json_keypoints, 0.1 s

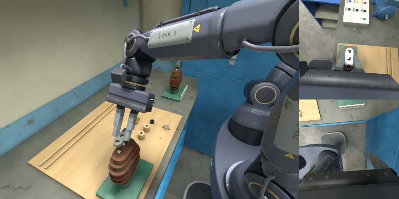R 199 -320 289, 0 0 -100, 0 -100 0, 110. L 431 268 231, 1 51 -86, 100 -1 0, 23. Base. Camera 250 501 534, 34 -76 -56, -91 -42 2
{"right": {"points": [198.9, -320.2, 408.6, 198.8, -255.2, 288.6, 198.7, -385.2, 288.6]}, "left": {"points": [429.8, 207.1, 334.7, 452.2, 267.9, 231.5, 409.4, 268.4, 231.3]}, "base": [0.0, 0.0, 0.000]}

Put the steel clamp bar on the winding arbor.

{"right": {"points": [198.7, -320.3, 408.5, 198.7, -255.3, 288.6, 198.6, -385.3, 288.5]}, "left": {"points": [426.2, 206.7, 333.4, 443.3, 266.5, 229.4, 409.9, 266.8, 229.5]}, "base": [0.1, 0.0, 0.000]}
